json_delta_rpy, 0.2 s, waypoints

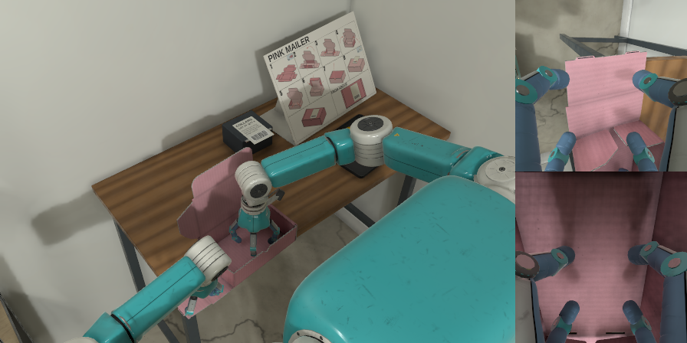R 461 -21 839, -1 0 -100, -74 68 0, 66, tips 0 -39 123, 40 0 123, 0 40 123, -40 0 123. L 419 196 882, 39 1 -92, 63 73 27, 76, tips 0 45 123, 45 0 123, 0 -45 123, -45 0 123. Base. Camera -144 467 1841, 55 -46 -70, -64 -77 -1

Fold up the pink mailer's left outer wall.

{"right": {"position": {"x": 0.9, "y": -1.3, "z": -33.4}, "rotation": {"roll": 0.3, "pitch": -0.2, "yaw": 0.0}, "thumb": {"thumb_x": 0.0, "thumb_y": -0.1, "thumb_z": 0.0}, "index": {"index_x": 0.3, "index_y": 0.0, "index_z": -0.1}, "middle": {"middle_x": 0.0, "middle_y": 0.1, "middle_z": -0.1}, "ring": {"ring_x": -0.1, "ring_y": 0.0, "ring_z": -0.1}}, "left": {"position": {"x": -37.7, "y": 12.2, "z": -22.9}, "rotation": {"roll": 0.2, "pitch": -6.0, "yaw": 0.0}, "grip": 0.60, "thumb": {"thumb_x": 0.0, "thumb_y": 0.1, "thumb_z": 0.0}, "index": {"index_x": -0.1, "index_y": 0.0, "index_z": 0.0}, "middle": {"middle_x": 0.0, "middle_y": 0.3, "middle_z": 0.0}, "ring": {"ring_x": 0.3, "ring_y": 0.0, "ring_z": 0.0}}, "base": {"forward": 0.1, "left": 0.0, "turn_left": 0.0}}
